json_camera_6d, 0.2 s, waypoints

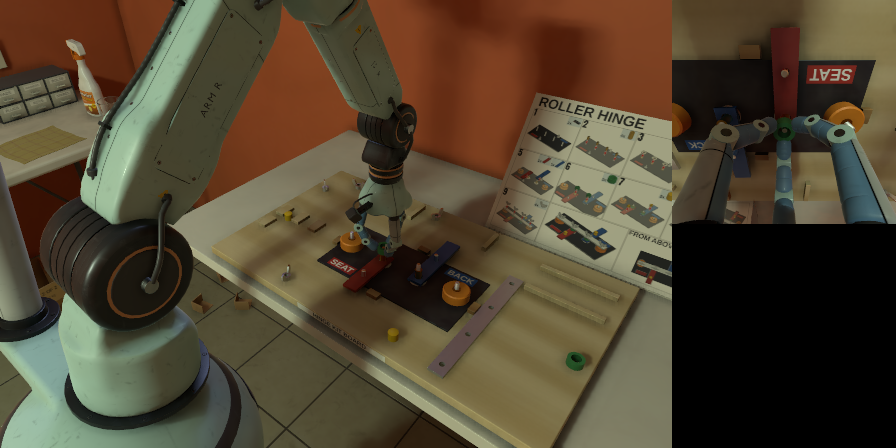R 93 40 950, 4 82 57, -32 -53 79, 20, tips 0 -18 146, 16 9 146, -15 9 146. Base. Camera 650, -4 -82 -57
{"arm": {"position": [0.093, 0.040, 0.950], "rotation": [-0.947, 0.213, -0.239, -0.318, -0.532, 0.785], "gripper": 0.020, "thumb": [0.000, -0.018, 0.146], "index": [0.016, 0.009, 0.146], "middle": [-0.015, 0.009, 0.146]}, "base": [0.000, 0.000, 0.000]}

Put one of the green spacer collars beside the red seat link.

{"arm": {"position": [0.093, 0.042, 0.952], "rotation": [-0.947, 0.213, -0.239, -0.318, -0.532, 0.785], "gripper": 0.005, "thumb": [0.000, -0.008, 0.142], "index": [0.003, 0.002, 0.140], "middle": [-0.002, 0.001, 0.140]}, "base": [0.000, 0.000, 0.000]}
